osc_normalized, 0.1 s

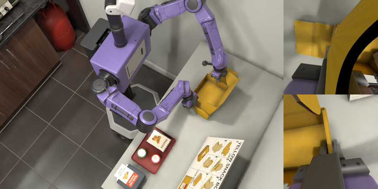R 519 -7 25, 51 -12 -85, -13 -99 6, 22. L 558 222 73, 16 -2 -99, -14 -99 0, 0. Base. Camera 608 -582 1531, -26 31 -91, 86 50 -8

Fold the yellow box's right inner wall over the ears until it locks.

[-0.005, 0.008, 0.116, 0.036, 0.108, -0.013, 0.53, -0.016, 0.077, 0.064, -0.018, -0.073, -0.001, 0.15, 0.000, 0.000, 0.000]
